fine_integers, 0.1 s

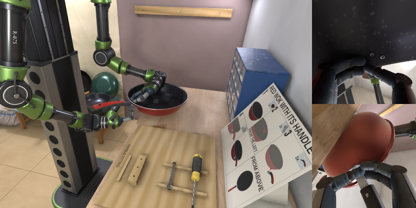R 295 38 941, 50 77 40, -81 24 54, 0, tips 0 -7 129, 12 2 129, -12 9 132. L 297 43 953, -53 -76 -37, 67 -64 36, 0, tips 0 7 129, 12 -6 129, -12 -4 130. Base. Camera 699 -742 1439, -29 82 -49, 94 34 2
29516,3781,94111,-2378,12626,14236,0,0,-680,12920,1151,183,12863,-1151,888,13167,29750,4259,95285,20572,5972,-11243,0,0,670,12860,1152,-571,12901,-1151,-429,12963,0,0,0

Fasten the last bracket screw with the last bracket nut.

29522,3890,94130,-2372,12633,14218,2,0,121,12424,1151,85,12791,-1151,53,12716,29693,4277,95159,20599,1638,-9381,0,0,508,12729,1151,-476,12888,-1151,-371,12944,-6,1,1
